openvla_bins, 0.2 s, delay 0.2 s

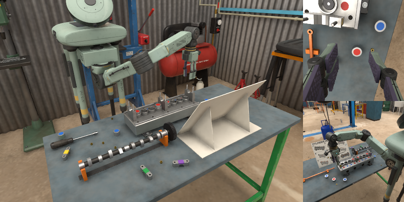R 229 -161 1243, 2 89 46, -60 -36 71, 47. Base. Camera 652, -3 -88 -47

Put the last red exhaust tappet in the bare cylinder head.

138 152 152 127 133 131 99 128 128 128
